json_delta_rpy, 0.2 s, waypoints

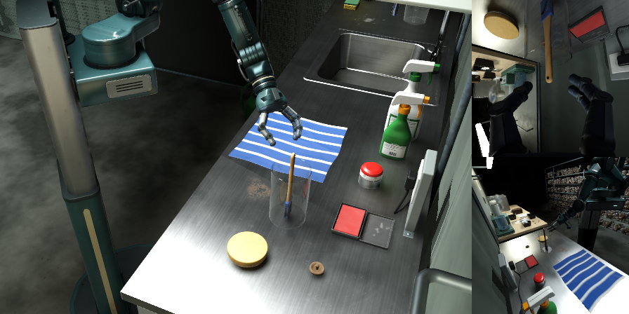R 404 -351 226, 4 -79 -62, 100 5 0, 52, tips 0 -34 122, 10 33 123, -10 33 123. Camera -55 -1186 918, 29 73 -62, 93 -37 0

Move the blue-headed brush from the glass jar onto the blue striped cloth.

{"arm": {"position": {"x": -0.8, "y": -13.2, "z": -9.0}, "grip": 0.40, "thumb": {"thumb_x": 0.0, "thumb_y": 4.7, "thumb_z": 0.0}, "index": {"index_x": 0.0, "index_y": -4.8, "index_z": 0.0}, "middle": {"middle_x": 0.0, "middle_y": -4.8, "middle_z": 0.0}}}
